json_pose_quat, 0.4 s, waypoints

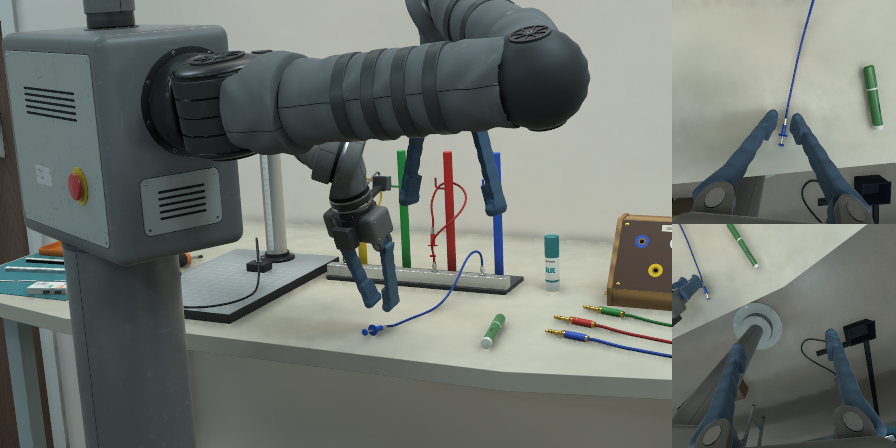R 344 -274 257, 0 0 -100, 20 -98 0, 124. L 425 -7 52, 31 7 -95, 21 -98 -1, 20. Camera -605 -1347 559, 56 79 -22, 81 -59 -6
{"right": {"position": [0.344, -0.274, 0.257], "rotation": [0.000, -0.995, -0.103, 0.000], "gripper": 0.124}, "left": {"position": [0.425, -0.007, 0.052], "rotation": [0.020, -0.981, -0.106, -0.162], "gripper": 0.020}}

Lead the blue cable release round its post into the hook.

{"left": {"position": [0.415, -0.013, 0.015], "rotation": [0.015, -0.984, -0.100, -0.145]}}
